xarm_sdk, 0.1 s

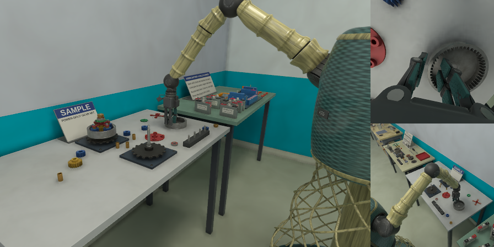R 741 -538 46, 0 -1 -100, -53 -85 0, 32. Base. Camera 715 767 483, -4 -94 -33, -100 3 3
arm.set_servo_cartesian([740.5, -538.1, 45.8, 179.9, -0.3, -32.1])
arm.set_gripper_position(243)
base.move(0.0, 0.0, 0.0)

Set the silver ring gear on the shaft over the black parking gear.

arm.set_servo_cartesian([740.2, -537.5, 29.4, 179.9, -0.4, -32.0])
